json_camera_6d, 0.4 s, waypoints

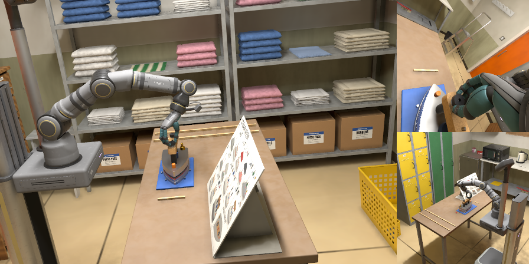R -103 38 1510, 9 93 36, -81 28 -51, 19, tips 10 22 104, 20 54 105, 5 54 106. Base. Camera 728, -9 -93 -36
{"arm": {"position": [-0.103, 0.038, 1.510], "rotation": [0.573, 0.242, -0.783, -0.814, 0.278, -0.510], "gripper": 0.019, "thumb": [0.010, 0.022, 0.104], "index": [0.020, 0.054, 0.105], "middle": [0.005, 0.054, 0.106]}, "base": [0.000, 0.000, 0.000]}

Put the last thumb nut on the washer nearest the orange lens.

{"arm": {"position": [-0.102, 0.037, 1.511], "rotation": [0.574, 0.245, -0.782, -0.814, 0.278, -0.510], "gripper": 0.032, "thumb": [0.011, 0.016, 0.104], "index": [0.021, 0.062, 0.106], "middle": [0.005, 0.063, 0.105]}, "base": [0.000, 0.000, 0.000]}
